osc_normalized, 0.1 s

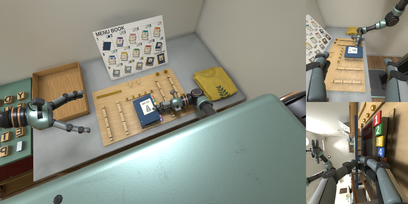R 384 -149 81, 16 97 -18, 4 -19 -98, 0, tips 0 -9 145, 12 8 146, -12 7 146. L 381 144 317, 0 -87 -50, -100 0 0, 126, tips 0 75 145, 12 -74 147, -12 -74 147. Base. Camera 110 -23 777, 41 -16 -90, -37 -93 0

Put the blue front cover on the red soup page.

[0.003, -0.004, 0.000, 0.000, 0.000, 0.000, 1.00, 0.000, 0.000, 0.000, 0.000, 0.000, 0.000, 0.000, 0.000, 0.000, 0.000, 0.000, 0.000, 0.000, 0.000, 0.000, -1.00, 0.000, 0.000, 0.000, 0.000, 0.000, 0.000, 0.000, 0.000, 0.000, 0.000, 0.000, 0.000]
